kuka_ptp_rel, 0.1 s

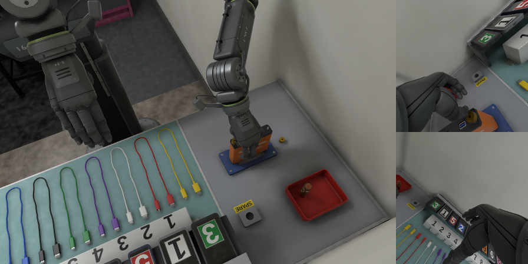R joints 137 5 -113 101 -84 67 -87, 469 75 379, 0 0 -100, 100 0 0, 81, tips 13 -10 103, 18 89 104, 3 90 105, -11 90 102, -24 88 86. L joints 53 72 -67 110 46 -57 53, 522 344 129, 0 1 -100, -100 -9 0, 19, tips 7 -26 103, 20 -57 105, 5 -57 105, -8 -34 55, -18 -33 50. Torso joints 783. Base. Camera 805 147 774, -50 16 -85, 39 92 -6

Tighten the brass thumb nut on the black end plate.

R: PTP_REL {A1 0.00, A2 -0.10, A3 0.03, A4 -0.07, A5 0.03, A6 0.04, A7 0.01}
L: PTP_REL {A1 -0.39, A2 0.52, A3 -0.03, A4 0.84, A5 -0.37, A6 0.07, A7 0.61}
L: GRIP(20.7)
L: SET_thumb({thumb_x 1.3, thumb_y 1.2, thumb_z 0.5})
